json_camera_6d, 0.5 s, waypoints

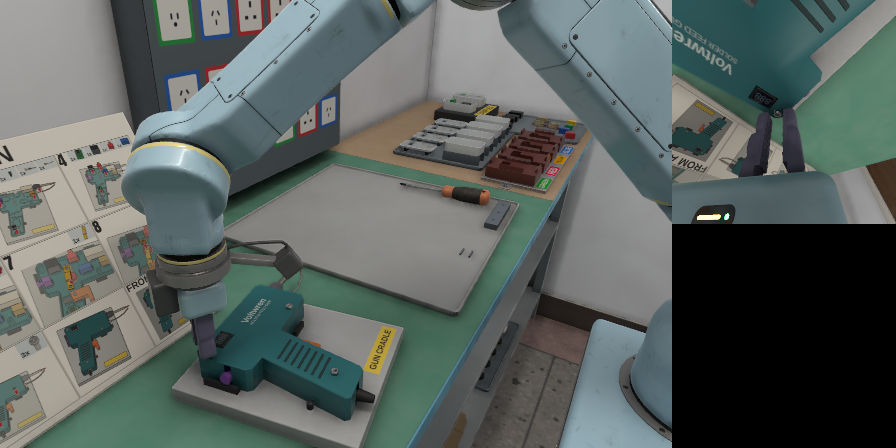R -137 125 506, -1 89 46, 49 41 -77, 14. Base. Camera 414, 1 -89 -46
{"arm": {"position": [-0.137, 0.125, 0.506], "rotation": [0.869, -0.217, 0.444, 0.494, 0.408, -0.768], "gripper": 0.014}, "base": [0.000, 0.000, 0.000]}

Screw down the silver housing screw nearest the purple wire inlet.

{"arm": {"position": [-0.134, 0.122, 0.512], "rotation": [-0.048, -0.466, 0.884, 0.999, -0.004, 0.052], "gripper": 0.014}, "base": [0.000, 0.000, 0.000]}
